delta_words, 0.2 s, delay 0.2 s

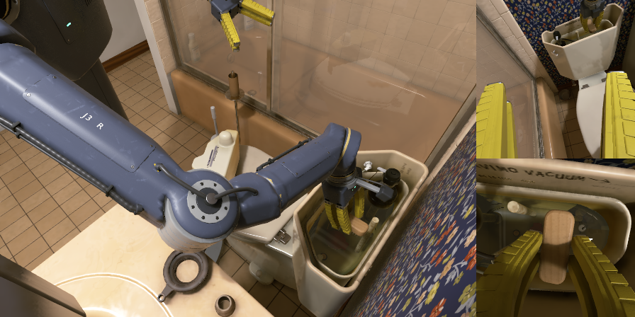R 230 699 361, 24 94 -23, -67 -1 -74, 34. L 22 443 842, 64 43 -64, -76 21 -62, 110. Camera 978, -5 77 64, 100 7 0

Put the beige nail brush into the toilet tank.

R right 3 down 68 near 2 tipright 1 close 31 L right 0
